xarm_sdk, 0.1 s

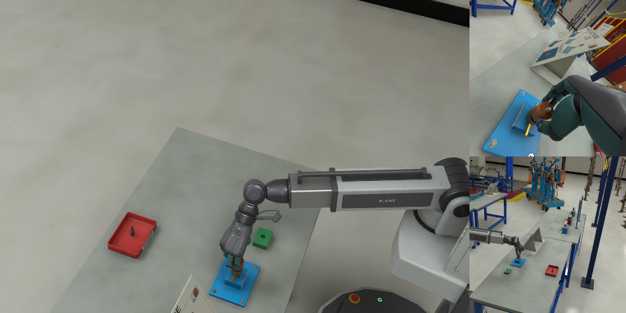R 537 379 932, -1 0 -100, -4 100 0, 29, tips 15 22 122, 24 67 123, 6 66 122, -8 29 64, -17 31 56. Camera 158 1344 2378, 29 -66 -70, -88 -47 8
arm.set_servo_cartesian([537.5, 379.5, 931.8, -179.8, -0.4, -177.8])
arm.set_gripper_position(269)
arm.move_thumb(14.6, 22.4, 121.6)
arm.move_index(23.7, 67.4, 122.5)
arm.move_middle(5.7, 66.2, 122.1)
arm.move_ring(-8.0, 28.8, 64.1)
arm.move_little(-17.2, 30.9, 56.3)

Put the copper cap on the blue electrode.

arm.set_servo_cartesian([538.4, 379.5, 931.7, -179.9, 0.3, -203.6])
arm.set_gripper_position(131)
arm.move_thumb(16.9, 47.4, 112.6)
arm.move_index(21.6, 54.5, 119.5)
arm.move_middle(5.8, 57.8, 119.1)
arm.move_ring(-8.7, 28.9, 62.5)
arm.move_little(-16.5, 30.9, 57.0)
